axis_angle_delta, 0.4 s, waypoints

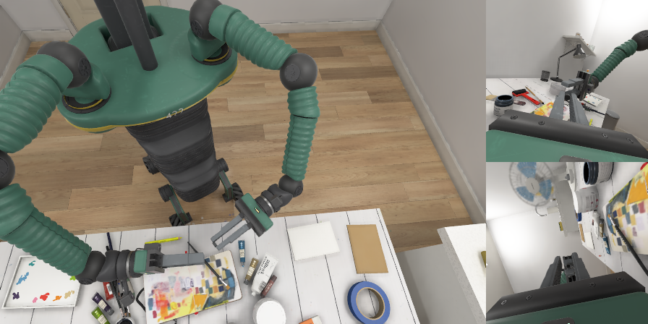R 601 -117 911, 43 90 -4, -1 -4 -100, 26. L 588 -57 912, 14 -99 0, -99 -14 3, 14. Base. Camera 697 -71 1590, -37 25 -89, 50 87 3

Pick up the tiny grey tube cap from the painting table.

right position: 0.1 2.5 0.4; rotation: -0.95 0.20 -0.24 17.2; gripper: 2.9
left position: -1.9 6.5 1.0; rotation: -0.14 0.99 -0.02 14.6; gripper: 1.1
base: 0.0 0.0 0.0
